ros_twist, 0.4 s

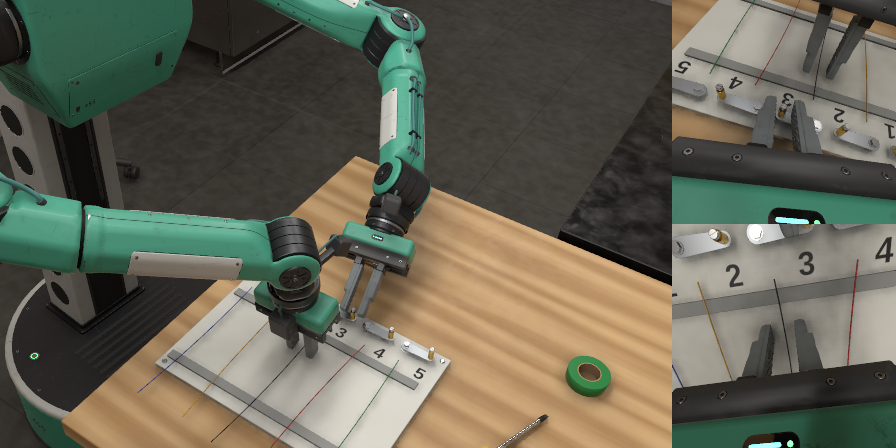R 656 -143 22, -1 15 -99, 99 11 0, 22. L 677 -45 36, 21 -84 -50, -97 -25 0, 17. Camera 1111 -704 883, -44 61 -66, 79 61 4

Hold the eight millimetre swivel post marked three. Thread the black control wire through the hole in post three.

right_twist: {linear: {x: 0.000, y: 0.000, z: 0.000}, angular: {x: 0.00, y: 0.00, z: 0.00}}
right_gripper: {position: 0.000}
left_twist: {linear: {x: 0.000, y: 0.000, z: -0.001}, angular: {x: -0.01, y: -0.01, z: 0.00}}
left_gripper: {position: 0.000}
